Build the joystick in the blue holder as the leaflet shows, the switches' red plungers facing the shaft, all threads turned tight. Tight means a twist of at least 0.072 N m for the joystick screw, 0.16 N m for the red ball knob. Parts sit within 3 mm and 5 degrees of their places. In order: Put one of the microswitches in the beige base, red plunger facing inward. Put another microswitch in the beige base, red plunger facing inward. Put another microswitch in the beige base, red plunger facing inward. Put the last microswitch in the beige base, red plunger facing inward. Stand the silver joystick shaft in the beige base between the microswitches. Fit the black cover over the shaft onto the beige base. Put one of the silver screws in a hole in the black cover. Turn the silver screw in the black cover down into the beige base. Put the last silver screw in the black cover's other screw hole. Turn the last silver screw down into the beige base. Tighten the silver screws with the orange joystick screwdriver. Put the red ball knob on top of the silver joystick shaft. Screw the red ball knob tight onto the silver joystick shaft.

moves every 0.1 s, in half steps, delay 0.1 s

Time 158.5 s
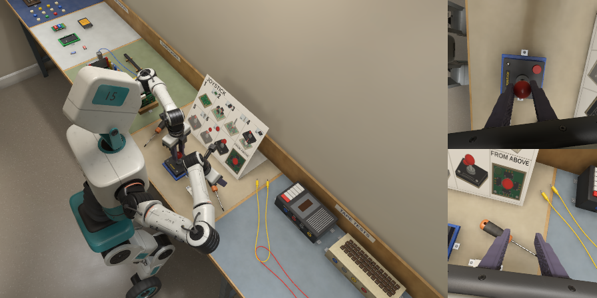C553 R513841462539588526568492427049e497778370 L466851498500600500562500578033e431797563

L500502502500456500500
L500502500500414500500
L500502500500394500500
L500502502500390500500
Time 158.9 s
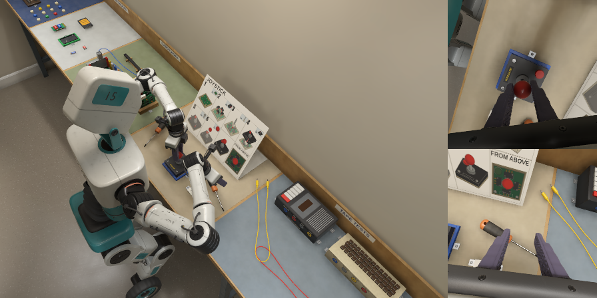C553 R513841462539588526568492427049e497778370 L466852498500600500514500599042e430796563

L500498500500392500500e496476498
L500498500500392500500
L500498500500392500500
L500500500500392500500
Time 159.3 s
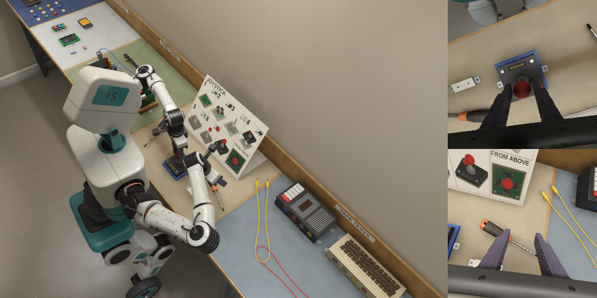C553 R513841462539588526568492427049e497778370 L466852498500600500438500578042e429791563

L500500500500392500500
L500500498498392500500
L500500500500392500500
L500500500500392500500e494476499
